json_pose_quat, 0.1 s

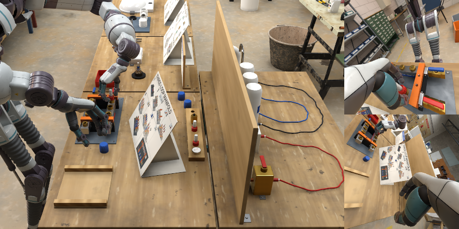R 489 -589 336, 38 -30 -88, 58 82 -3, 52, tips 21 22 153, 30 94 155, 6 94 155. L 463 52 106, 1 2 -100, 73 69 2, 36, tips 22 -29 153, 30 -87 154, 6 -86 155. Base. Camera 732 -1712 1185, 2 83 -56, 100 -2 1
{"right": {"position": [0.489, -0.589, 0.336], "rotation": [0.231, 0.289, 0.924, -0.091], "gripper": 0.052, "thumb": [0.021, 0.022, 0.153], "index": [0.030, 0.094, 0.155], "middle": [0.006, 0.094, 0.155]}, "left": {"position": [0.463, 0.052, 0.106], "rotation": [0.001, 0.396, 0.918, 0.009], "gripper": 0.036, "thumb": [0.022, -0.029, 0.153], "index": [0.030, -0.087, 0.154], "middle": [0.006, -0.086, 0.155]}, "base": [0.000, 0.000, 0.000]}

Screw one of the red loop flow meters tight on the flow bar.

{"right": {"position": [0.488, -0.589, 0.335], "rotation": [0.231, 0.289, 0.924, -0.092], "index": [0.030, 0.094, 0.154], "middle": [0.006, 0.094, 0.154]}, "left": {"position": [0.461, 0.052, 0.105], "rotation": [0.006, 0.196, 0.981, -0.001], "thumb": [0.022, -0.030, 0.153]}}
